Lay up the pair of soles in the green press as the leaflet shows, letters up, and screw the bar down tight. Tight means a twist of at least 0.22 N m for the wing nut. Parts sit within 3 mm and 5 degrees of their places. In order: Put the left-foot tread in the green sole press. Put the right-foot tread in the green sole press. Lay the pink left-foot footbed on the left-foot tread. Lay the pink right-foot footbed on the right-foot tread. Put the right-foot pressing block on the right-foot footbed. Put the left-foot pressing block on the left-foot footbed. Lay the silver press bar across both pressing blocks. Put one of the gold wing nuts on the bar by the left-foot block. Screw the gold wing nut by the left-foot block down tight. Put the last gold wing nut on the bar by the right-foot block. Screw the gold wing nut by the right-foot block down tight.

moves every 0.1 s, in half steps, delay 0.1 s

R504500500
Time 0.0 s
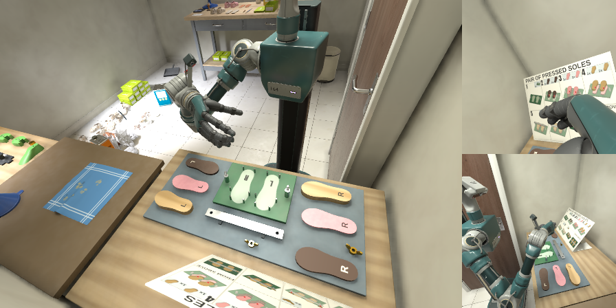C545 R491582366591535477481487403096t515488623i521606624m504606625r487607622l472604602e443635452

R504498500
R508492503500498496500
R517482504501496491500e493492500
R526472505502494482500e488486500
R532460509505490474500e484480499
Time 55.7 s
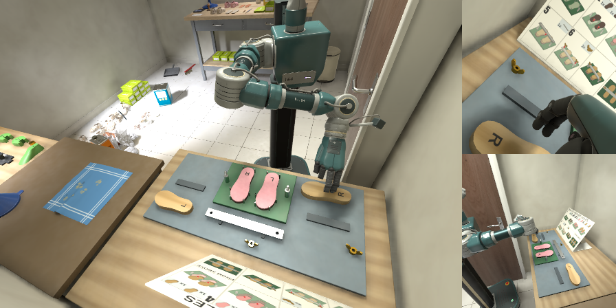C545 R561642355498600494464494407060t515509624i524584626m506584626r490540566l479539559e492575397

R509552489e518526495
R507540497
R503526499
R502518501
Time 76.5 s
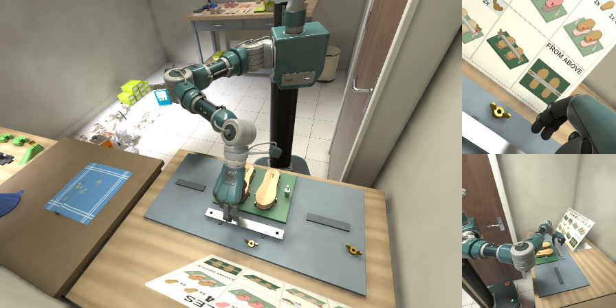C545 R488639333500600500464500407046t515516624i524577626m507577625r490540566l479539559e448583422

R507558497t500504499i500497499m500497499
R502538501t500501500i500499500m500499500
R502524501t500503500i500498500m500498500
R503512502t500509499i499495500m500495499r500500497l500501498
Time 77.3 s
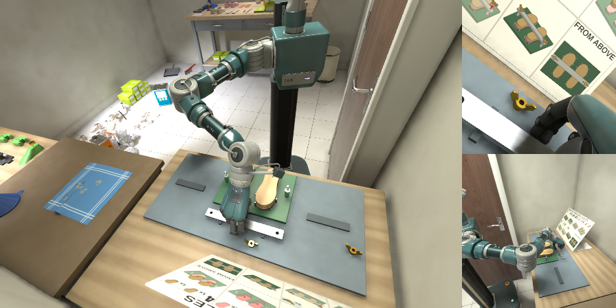C545 R490652332500600500463500407039t515520624i524574625m507574625r490540566l479539560e449588421

Rt500509500i500490500m500491500
Rt500511500i500488500m500489500
Rt500510500i500488500m500488500
Rt500502501i500498500m500499500
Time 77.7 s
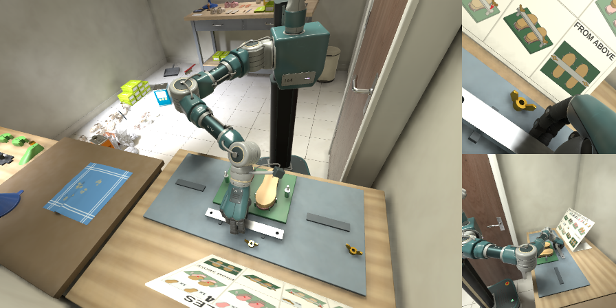C545 R489651331500600500463500407025t515527624i524566626m507566626r490540566l478539560e449588421

Rt500506498i499497498m499498498r500500499l501500499
Rt501513496i498495497m499496497r500500497l501500497
Rt501517494i498491497m499493496
R502494501m500493497r500500497l501500497
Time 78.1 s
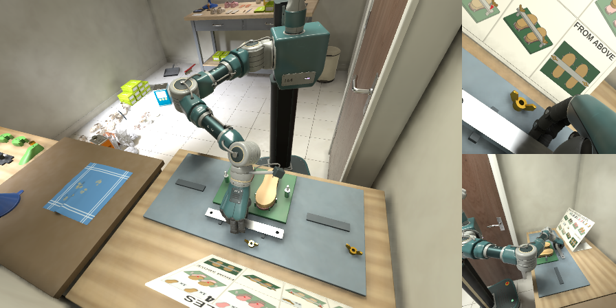C545 R490652332500600500464500407024t515527624i524566625m506566625r490540564l479539558e449588421

R502476501t502516495i499490497m500491497r500500497l501500497
R502452501r500500497e496474502
R504424505r500500497l500500498
R506408513r500500497l500500498
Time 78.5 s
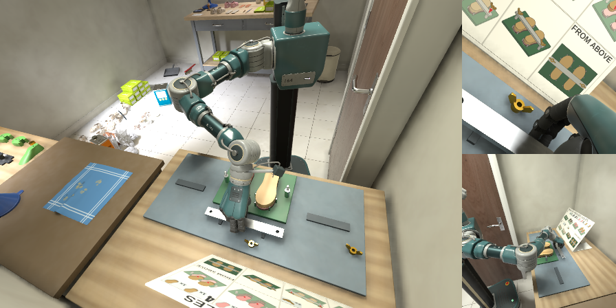C545 R490646331500600500464500407023t515527624i524565625m506565625r490540561l479539555e448584422

R513416532
R521432552i499490498r500501498l500501498
R530462572
R533480578e477492528
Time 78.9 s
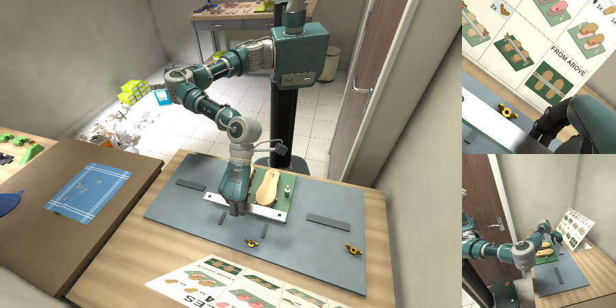C545 R492632339500600499463499407023t516527624i524565626m506565625r490540558l479540552e445580426

R534496581t501517495r499501499l500501499e483496522
R532502575e484498521
R526512559e488504516
R518516538m499492497r500501499l500501499e492506509
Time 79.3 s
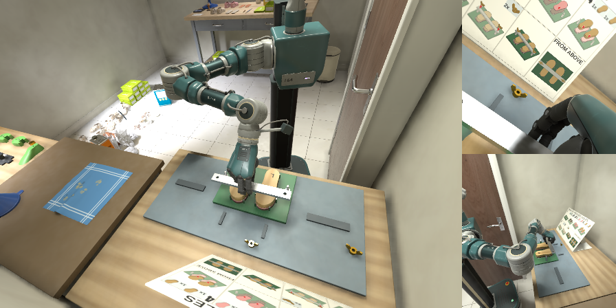C545 R499632355500600499463499407023t515527624i524565626m506565625r490541557l478541551e442579430

R507512519e498504503
hold
hold
hold
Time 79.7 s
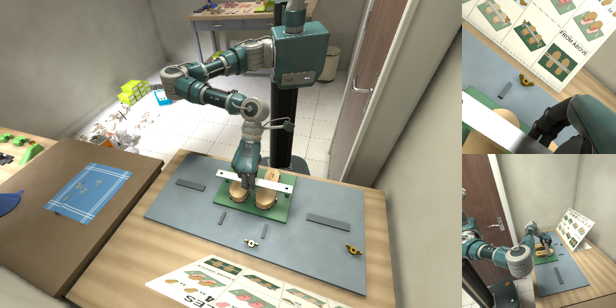C545 R500634358500600500463500407023t515527624i524565626m506565625r490542556l478542551e441580430

R509494515
R514494530499500497500
R516498531
R511502524500502500500
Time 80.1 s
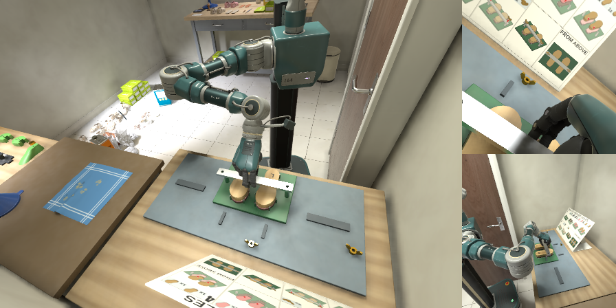C545 R501634361501600499463500407023t515527624i524565626m506565625r490542556l478542551e440580432

R507502512
hold
hold
hold
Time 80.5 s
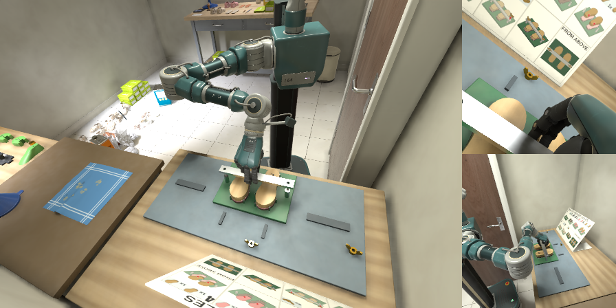C545 R502635363501600500463500407023t515527624i524565626m506565625r490542556l478542551e441580431

R502496504
R502500504497500501500
R502504504
R502506501499500502500
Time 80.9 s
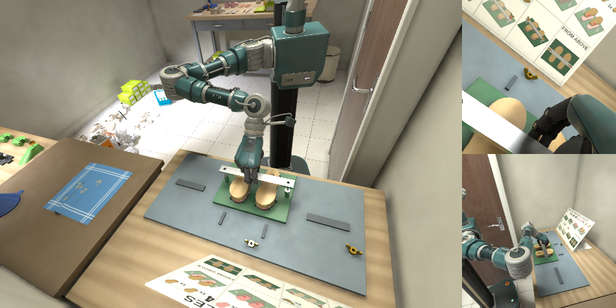C545 R502636363501600499463499407023t515527624i524565626m506565625r490542556l478542551e440581432

R502506501
R502508501
R502508501
R502506501
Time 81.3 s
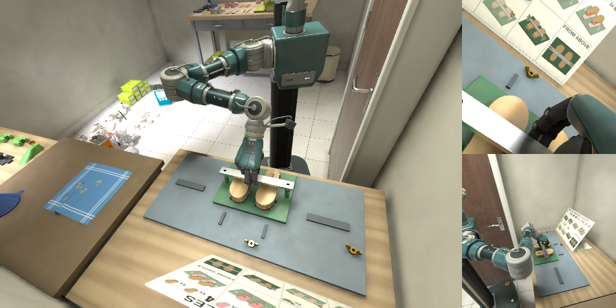C545 R502638363500600499463499407023t515527624i524565626m506565625r490542556l478542551e441582431

R503506502
R502506504
R502506504
R502506501
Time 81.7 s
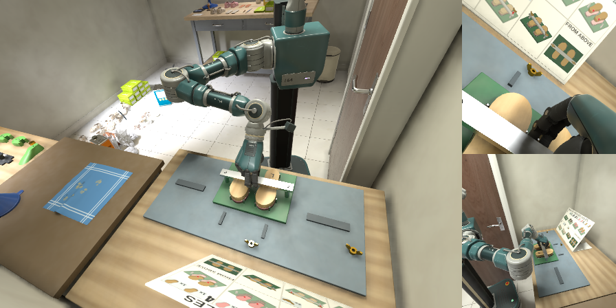C545 R502640363500600499463499407023t515527624i524565626m506565625r490542556l478542551e441583431

R502506501
R502506501
hold
hold
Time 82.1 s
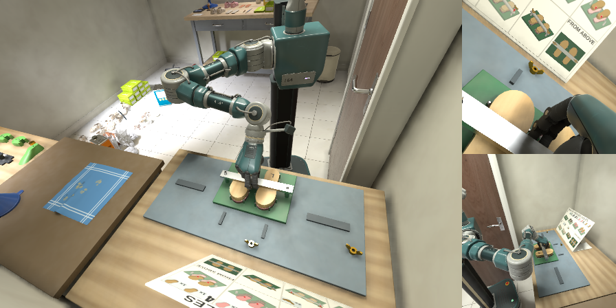C545 R502642363500600499463499407023t515527624i524565626m506565625r490542556l478542551e441584431

R503502502t501513497i498493498m500494498r500501500
Rt500504499i499497499m500498499
Rt500499500i500501500m500501500r500499500
Rt500499500i501501500m500501500r500499500
Rt500498500i501502500m500502500
R501500503t500498500i500502500m500502500
Rt501494500i500507500m500506500r500500501l500499501
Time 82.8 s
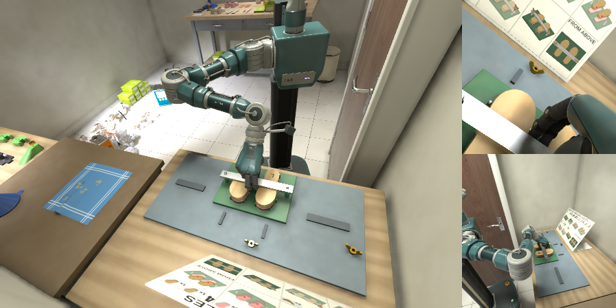C545 R502642363500600499463499407028t514524624i524568626m506568625r490542556l478542550e441584431

Rt501494500i500509500m500507500r500498503l501497503
Ri500506499m500506500r500499506l500499504
Rt500498500l500499503
Rr500500503l501499505
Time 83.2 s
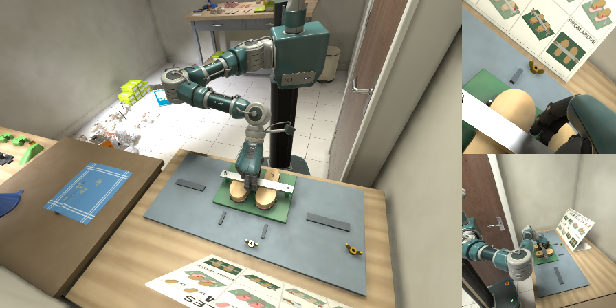C545 R502642363500600499463499407041t515519624i524575625m506575625r490541561l478540554e441584431

Rr500500502l501499504
R502496501r500500502l501500504
R502476501r500500502l500500502
R502454497r500500502e498476503
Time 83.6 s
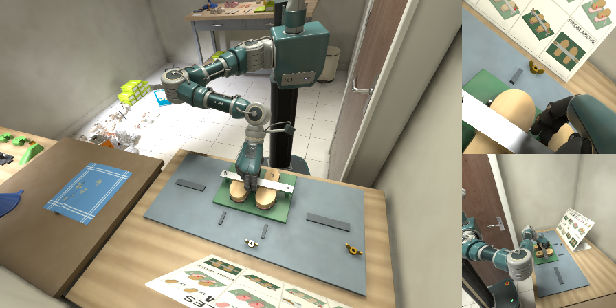C545 R502641363500600499463499407042t515518624i524575625m506575625r490540564l479539559e441583431

R500436481r500500502
R498432463
R494440446
R493454444
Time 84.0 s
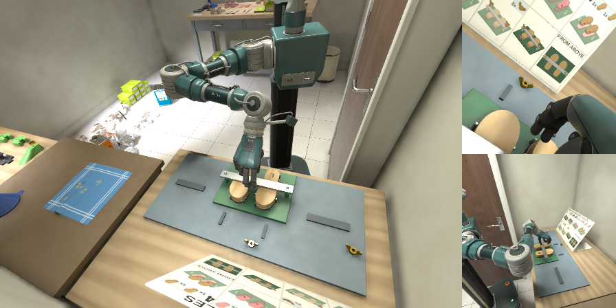C545 R501628356500600499463499407042t515518624i524575625m506575625r490540566l479539559e442578429

R496474462
R499488487
hold
hold
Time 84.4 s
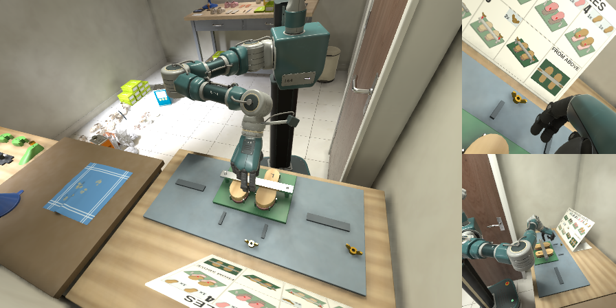C545 R500625351500600499463499407042t515518624i524575625m506575625r490540566l479539559e444577427

hold
Rt500497501i499505502m500496498
Rt500488502i497515502m499483488
Rt500477500i495523500m499470468
Rt500475498i494523497m500475459
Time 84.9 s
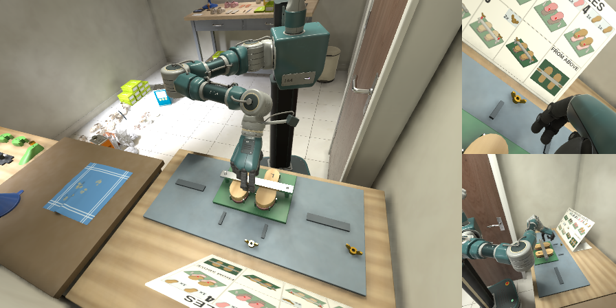C545 R500625351500600499463499407049t515510626i522586627m505563617r490540566l479539559e444577427

Rt500482497i494515497m501487468
Rm501498482
Rm501500492
hold
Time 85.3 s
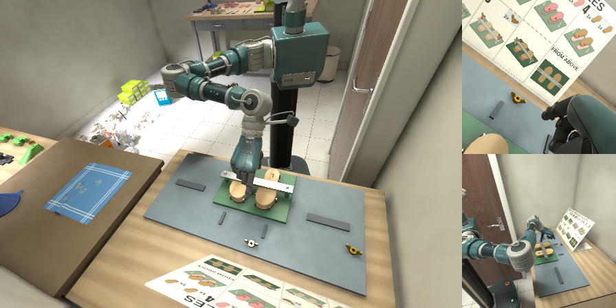C545 R500625351500600499463499407071t515489623i516606624m506544577r490540566l479539559e444577427

Rt500499500
Rm500500499
hold
R500498488t500510501i500496501
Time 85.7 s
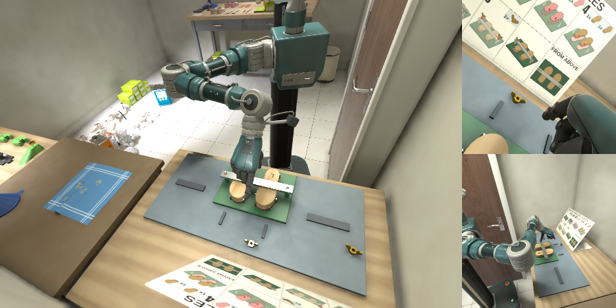C545 R500625351500600499463499407072t515487623i515606624m506544574r490540566l479539559e444577427

R497496453t500512502i499491502
R493496415t500512501i500486501e530494465
R488504385500498500500t500511500i500486500
R486518382500498500500t500511500i500489500
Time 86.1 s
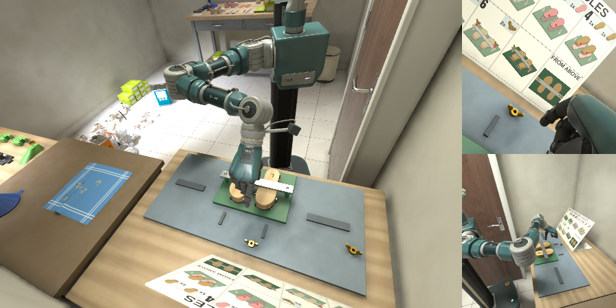C545 R499625336500600499463499407050t515502625i515590625m506544574r490540566l479539559e450576420

R488542397t500511500i500489500
R490554422500500500500t500512500i500487500
R494550451t500510500i500488500
R498534473t500509500i500490500
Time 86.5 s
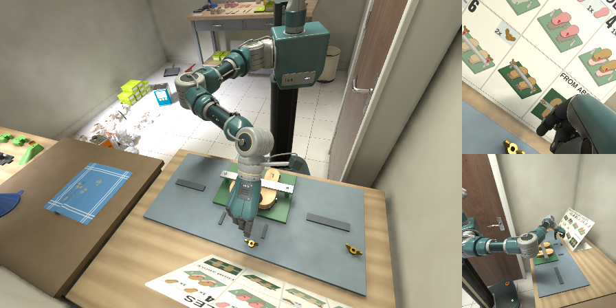C545 R496634319500600501464501407028t515516625i515576625m506544574r490540566l479539559e459581412

R499516490t500508500i500495500
Rt500499500
Rt501505499i501491499m500500499r500500499l500500499
Rt500502500i500498500m499500500r500499500l501500500
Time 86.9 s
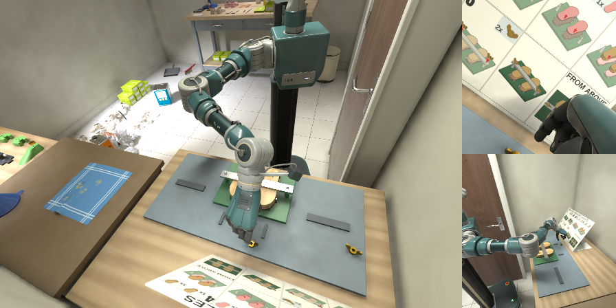C545 R496636317500600500463500407020t515521625i516569625m506544574r490540566l479539559e460583411

R502512501t500507499i500495499m500500499r500500499e504498498
R499540494t500501500i499503500m500500501r500500501l500500501
R495562492499502502500
R494566494
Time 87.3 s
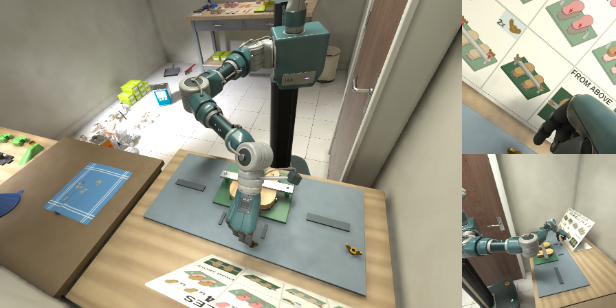C545 R495643316500600500463500407015t515525624i515568625m506544574r490540566l479539560e461585410

R498552499
R502534501
R503520502
R502508501
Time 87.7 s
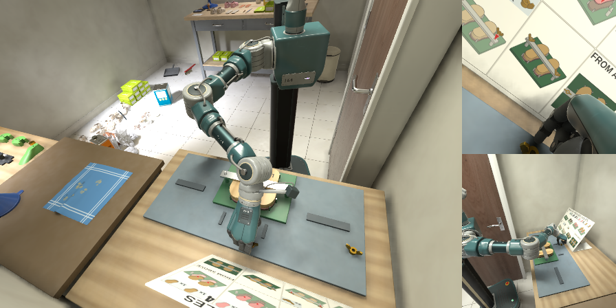C545 R495652315500600500463499407016t515525624i515569625m506544574r490540566l479539560e462589410

hold
hold
Rt500504500i500497500
Ri501492500
Rt500505500i501491500
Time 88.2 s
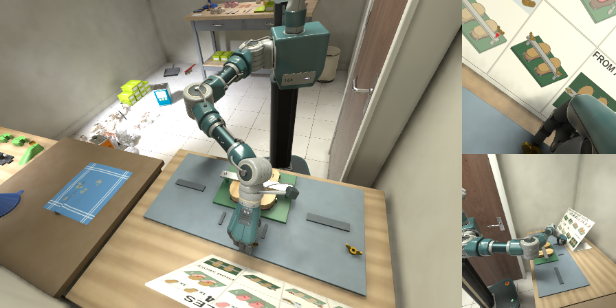C545 R495652315500600499463499407014t515527624i515567625m506544574r490540566l479539560e462589410

Rt500505500i500495500
Rt500504500i500494500
Rt500504500
Rt500501500i501496499
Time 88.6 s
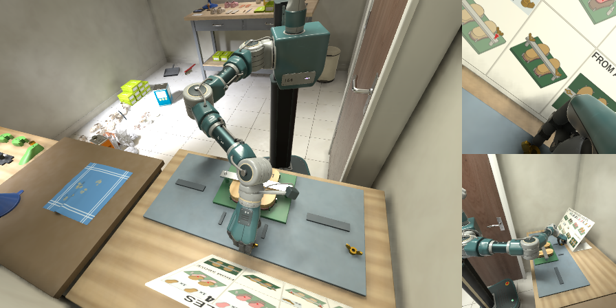C545 R495652315500600499463499407007t515532624i515564627m506544574r490540566l479539560e462589410

Rt500506498i501490497m500500498r500500498l500500499
R501496506t500508498i502488497m500500497r500500497l501500497
R502476504i501490497m500500497
R504446505500498500500m500500497r500500497l501501497
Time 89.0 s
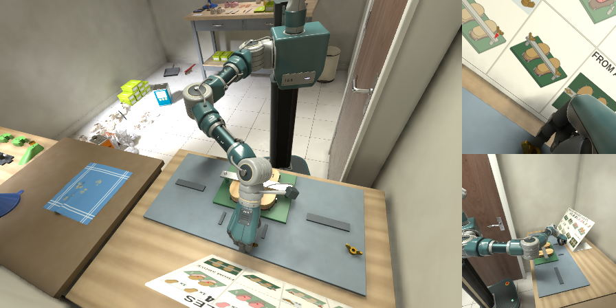C545 R495650315500600499463499407005t515532624i516561626m506544572r490540564l479539557e461589410

R507412507500490500500t501505499i501495499m500500497r500500497l500500497e490462505
R516398520500482500500t501505499m500500497r500500497l500500498e481454514
R536404544501474498500t501506498i501496499m500500497r500501498l500501499e474454522
R557432570503468499500
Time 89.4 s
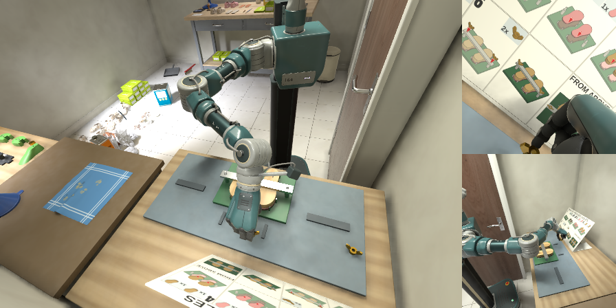C545 R498633319500600499473499404006t515532624i516561626m506544568r490540560l479539555e457580413

R571462589502466501500
R578484597500466500500
R580498601501466498500t501506499i500494498
R578504597501468498500t501507499i500493498l500500499
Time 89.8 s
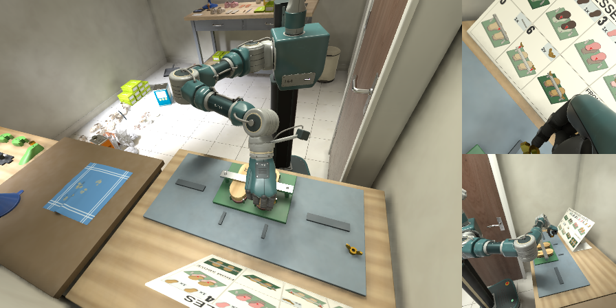C545 R513628338500600499497499400005t515532624i516561626m506544567r490541560l479540555e451578419

R571508586503472499500i501492498m500500499r499501499e489502510
R556514569503480499500t501508498m500500498r499501498e494498506
R536522544501488498500l500501499
R518526524t502507498i501494498
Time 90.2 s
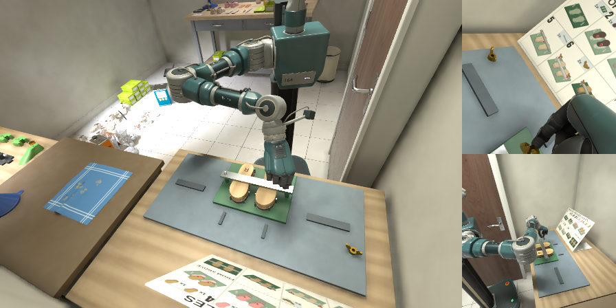C545 R524631352500600500512500401005t515533624i516561626m507544566r490542559l478541553e450579420

R507514507t501504499i500495499
Rm500500501r500500501l501499501
Rt501505499m500500502
hold
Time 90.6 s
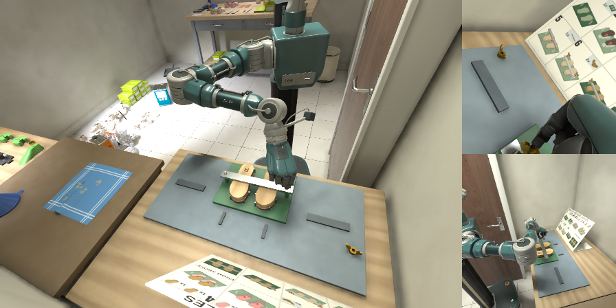C545 R525633353501600500512500401005t516532625i515561626m507544566r490542559l479541554e450580420

R502498504
R505500503
R508502505t500504499i501496499m500500501r500500501l500500501
R509502504t500503499m500500502r500499502
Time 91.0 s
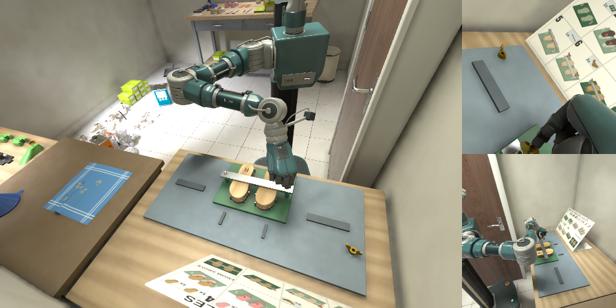C545 R525633353501600500512500401005t516532625i515561626m507544567r490542560l479540554e450580420

R509502504t500502499i501497499l500499502
R509502504i500497499m500500502r500499502
R508502505t500505499i500496499
R505504503t500506499i500495499
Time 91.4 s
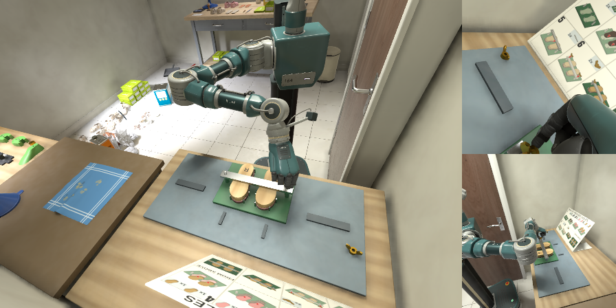C545 R527634354501600500512500401006t516532624i515561626m507544570r490540562l478539556e451580419

R503506502m500500499r500501499l501501499
R502508501
R502508501
R502508501
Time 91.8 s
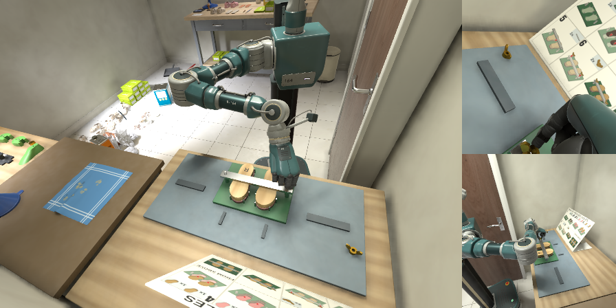C545 R527635354501600500512500401005t515532625i515561626m507544569r490541561l479540555e451581419

R501506503t501504499
R502506504t501503499i501496499
R503506502l500500501
R503504502t500502499i500497499m500500501r500499501l500499501
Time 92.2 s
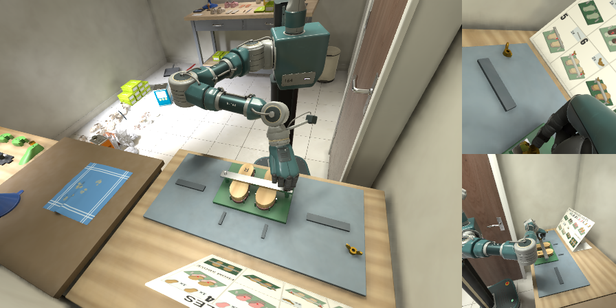C545 R527637354501600500512500401005t516532624i516562626m507544569r490541561l479540555e451582419

Rt500504499i500495498
Rt501505499i501494498
Rm500500499r500501499l500500499
Rt500503499i500497499m500500499r500500499
R502500504t500501500i500499500m500499500r500499500l501500500
R501498506t500499500i500501500m500500501r500500501l500500501
R501498506t500498500i500501500
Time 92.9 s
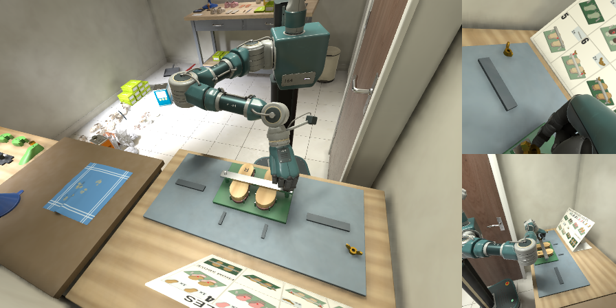C545 R527637354501600500512500401006t515532624i515563626m507544570r490540562l479539556e451582419

R503498507t500497500i500502500
R502500508t500496500i500502500
R502498508t500492500i500507499m500500501r500500501l501500501
R500498507t500488500i500512498m500500502r500500502l501500502
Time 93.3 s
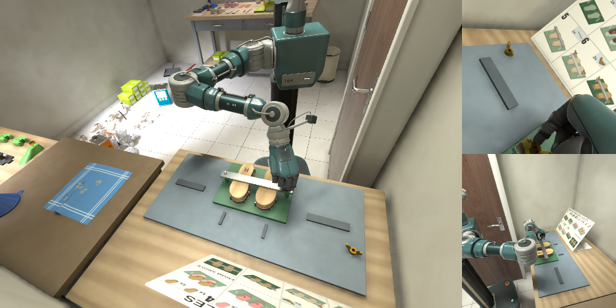C545 R527637355501600500512500401014t515527624i515568626m507544570r490541563l478539557e450582420

R502498508t500484500i500517498
R502498508t500483500i500517499m499500503r500500502l500500502
R502498508i500509500
R500498507t500494500i500503501
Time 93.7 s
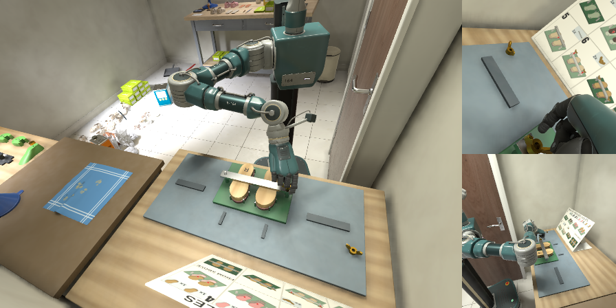C545 R527637356501600500512500401042t515509624i515587625m506544574r490541565l479539559e450582420

R500498507
R502498508r500499501
R502496508
R502496508
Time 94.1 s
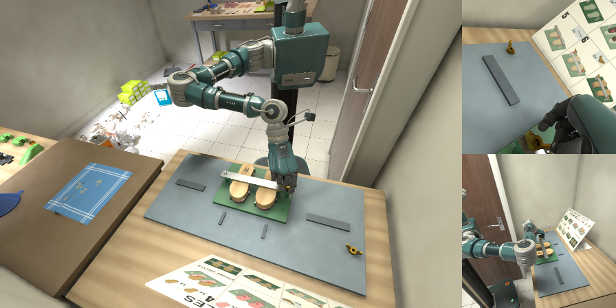C545 R526636358501600500512500401044t515507624i515587625m506544574r490540566l478539559e449582421

R502498508
R502500508
R503500507
R502498504
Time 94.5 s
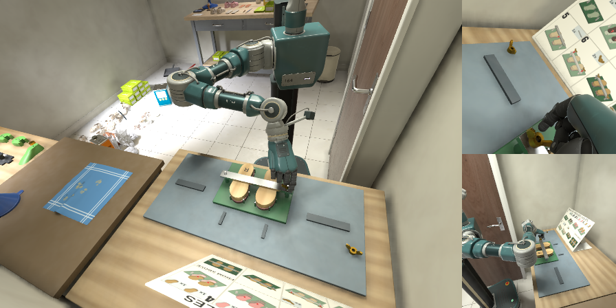C545 R526636359501600500512500401044t515507624i515587625m506544574r490540566l478539559e449582421

hold
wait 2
R488498504
R474498507
R470498517
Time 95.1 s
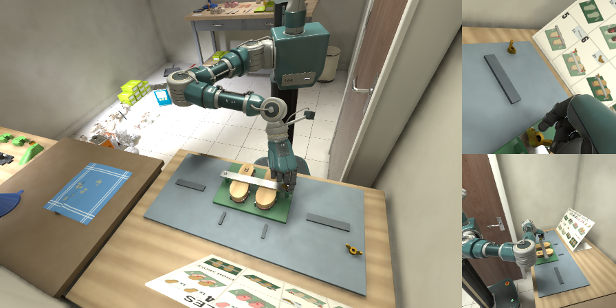C545 R525636359501600500512500401044t515507624i515587625m506544574r490540566l478539559e447582423

R478500526
R493500533
R503500535i500498500e489492514
R516500534i500496500e499496502
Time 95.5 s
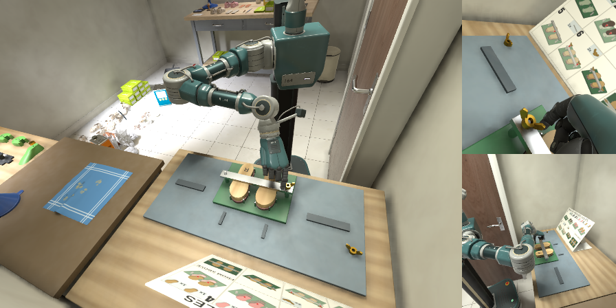C545 R521636364501600500512500401045t515507624i515590625m506544574r490540566l478539559e444582427

R527498529i500495500e508496491
R537500517i501494500
R540500504
R540500490i502496501
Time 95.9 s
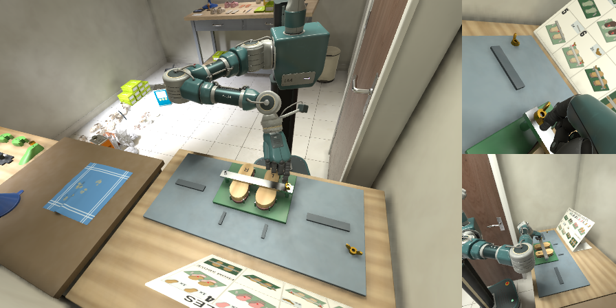C545 R526636368501600500511500401044t515507624i514587625m506544574r490540566l478539559e446581424

R533500478
R521500468
R507502467i501503500
R493502467i501504500
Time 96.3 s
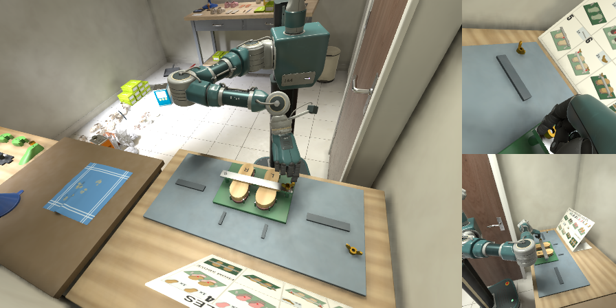C545 R531636363501600500512500401041t515507624i515581626m506544574r490540566l478539559e450581419

R481500471i500505500
R471500482i500506500
R466498494i499505499
R466498509i499505499
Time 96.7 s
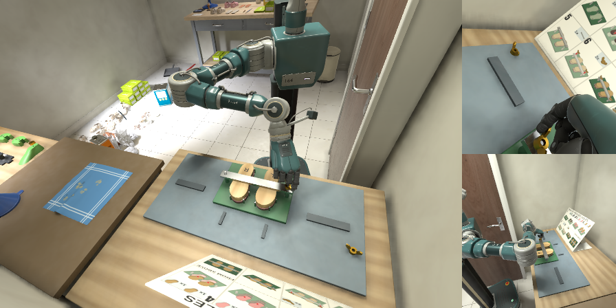C545 R527636358501600500512500401043t515507624i517585626m506544574r490540566l478539559e448582422

R470498521i498503499
R481500530
R491500537i498498500e484492521
R505500537e490492512
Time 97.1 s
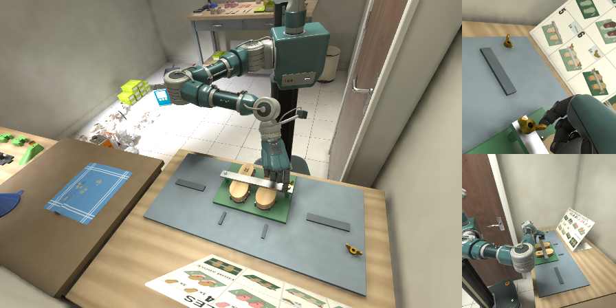C545 R521636362501600500512500401046t515507624i515592625m506544574r490540566l478539559e444582427

R516498534i499495501e499500502
R529500526i500493501e510502488
R537500517i501492501
R541500503i502492501
